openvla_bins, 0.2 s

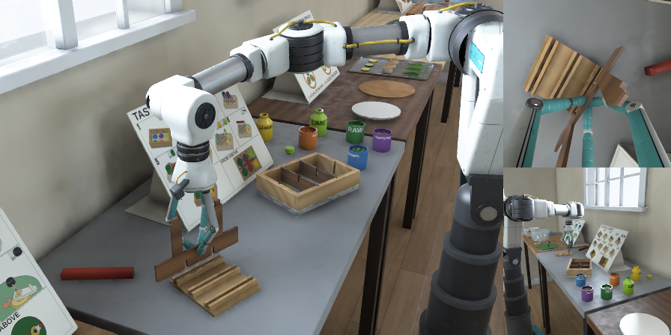R -108 161 1105, -1 90 44, -69 -32 65, 0, tips 0 -8 198, 2 4 198, -5 5 197. Base. Camera 693, 0 -90 -44

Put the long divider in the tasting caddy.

141 103 136 128 129 128 34 128 128 128 128 128 128 128 128 128 128 128 128
